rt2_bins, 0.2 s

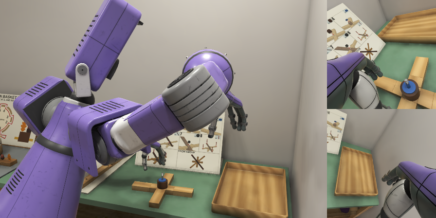R 404 -267 381, 0 0 -100, 100 0 0, 96, tips 15 -12 123, 21 106 124, 4 106 125, -13 107 122. L 464 147 104, 0 -15 -99, -99 11 -2, 73, tips 15 -5 125, 21 -92 125, 4 -93 125, -12 -94 122. Base. Camera -340 -862 699, 62 74 -26, 76 -65 0

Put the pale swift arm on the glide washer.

0 128 128 128 128 128 128 0 128 128 128 128 128 128 128 128 128 128 128 128 124 170 124 133 128 100 88 128 126 128 128 132 128 128 129 128 128 134 128 128 128 128
